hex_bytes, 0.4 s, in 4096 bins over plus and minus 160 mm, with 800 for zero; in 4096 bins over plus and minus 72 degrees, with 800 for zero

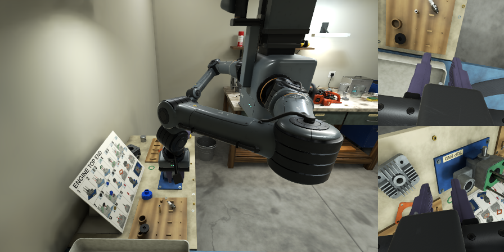R -9 622 1043, -14 82 -55, 7 -55 -83, 30. L -44 469 505, 0 97 26, 100 0 -1, 30. Base. Camera 772, 0 46 89, 100 0 0

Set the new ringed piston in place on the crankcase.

6BC7BC3FD90780AC89AD1800800800800800800AF9800800800
